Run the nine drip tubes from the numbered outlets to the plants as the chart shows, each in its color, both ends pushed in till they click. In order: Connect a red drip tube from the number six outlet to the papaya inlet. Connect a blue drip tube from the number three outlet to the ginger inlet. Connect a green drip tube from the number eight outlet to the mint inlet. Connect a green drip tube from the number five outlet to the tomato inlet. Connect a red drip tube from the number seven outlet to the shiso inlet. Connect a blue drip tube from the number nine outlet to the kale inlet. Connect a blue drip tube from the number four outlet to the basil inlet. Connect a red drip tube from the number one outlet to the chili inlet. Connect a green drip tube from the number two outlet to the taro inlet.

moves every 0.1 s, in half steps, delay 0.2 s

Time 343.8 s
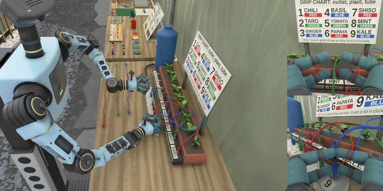C540 R527711461571500571571497429000t519495608i519506608m481511608r481489608e443677370 L516678498599500513513500401016t519516609i519484609m481483609r481517609e422647548

hold
R497510497
hold
hold
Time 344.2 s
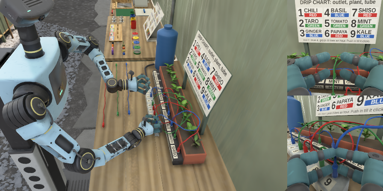C540 R527712461571500571571497430000t519495608i519506608m481511608r481489608e443677370 L516678498599500513513500401016t519516609i519484609m481483609r481517609e422647548

hold
R497510497
hold
R497504497
R497496497
hold
R497496497
hold
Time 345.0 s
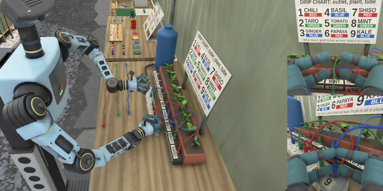C540 R527711461571501571571497429000t519495608i519506608m481511608r481489608e443678370 L516678498599500513513500401016t519516609i519484609m481483609r481517609e422647548

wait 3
Rt500508493i500487488m500486489r500514489
Rt500500498i500496495m500494495r500507495
Rt500491501i500507500m500503500r500497500
Rt500490501i500511501m500507501r500494501
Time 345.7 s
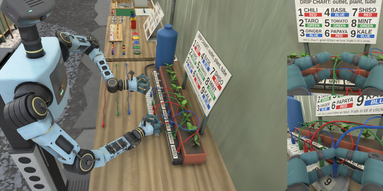C540 R527711461571500571571497429000t519495608i519506608m481511608r481489608e443678369 L516678498599500513513500401016t519516609i519484609m481483609r481517609e422647548

Rt500488502i500512502m500507501r500494501
Rt500494501i500509501r500495501
Ri500503500m500502500r500498500
hold
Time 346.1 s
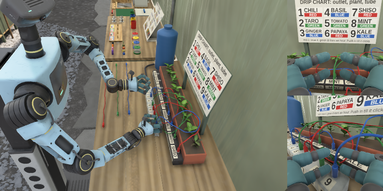C540 R527711460571500571571497429020t519482609i519518609m481518609r481483609e443678369 L516678498599500513513500401016t519516609i519484609m481483609r481517609e422647548

R495496493t500501500i500499500
R486494486i500499500
R479484478
R474468476
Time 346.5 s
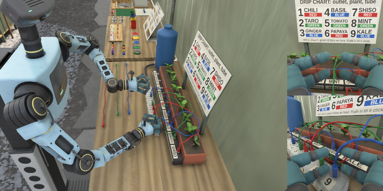C540 R526711460571501571571497429019t519482609i519518609m481518609r481482609e442678368 L516678498599500513513500401016t519516609i519484609m481483609r481517609e422647548

R472454476t500501499i500498499m500498499r500502499 L490498497
R468448484502500499500t500503498i500496498m500496498r500504498 L480496497
R465446486497494497500t500501500i500499500m500499500r500501500 L465494498504504505500
R458444490488484492500m500500501r500500501 L453494501507512512500
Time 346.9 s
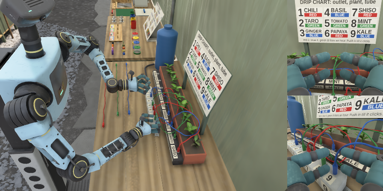C540 R523706457571501571571497429016t519484608i519516608m481517608r481484608e436680363 L515678498599500513513500401016t519516609i519484609m481483609r481517609e421646548

R454442485475470486500t500499501 L444496504511520524500
R453440484465458481500 L435500510515530533500
R455446476457450476500 L429504516519538540500
R460454468450448474500 L425508522521544543500
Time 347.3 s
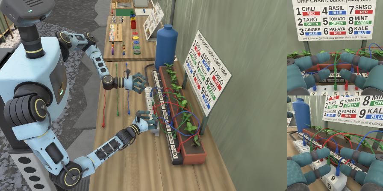C540 R516697455562505578578486439016t519484609i519516609m481517609r481484609e435679354 L508677499599509505505506400016t519516609i519484609m481483609r481517609e415640553

R467466457444452472500 L423514529523548543500
R472478449443456473500 L422522536523552543500
R477488440441462473500 L422528542524556542500
R481498432441468473500 L425532550524558542500
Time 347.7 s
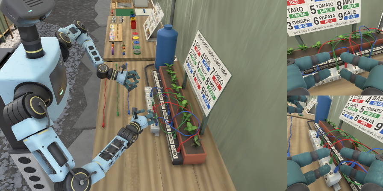C540 R510691451542520588586461467016t519484609i519516609m481517609r481484609e449662338 L497680502594531485479516403016t519516609i519484609m481483609r481517609e400623558

R482508425440474476500 L429538557527560539500
R479516422441482480500e526394460 L434544563529562538500
R477526421440488484500e506424464 L443552569533562537500
R471534419440496488500e490454467 L451558574536562538500
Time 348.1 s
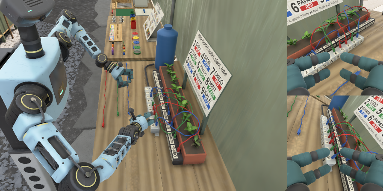C540 R507692441534542584582444495016t519484609i519516609m481517609r481484609e457643329 L486686509577553464447521418016t519516609i519484609m481483609r481517609e389611558

R467542418438504495500e485472471 L460564575539560536500
R460550417439510502500 L472568579544558537500
R456558418438516511500 L483574579548556535500
R454564417437522520500 L493578578552552536500
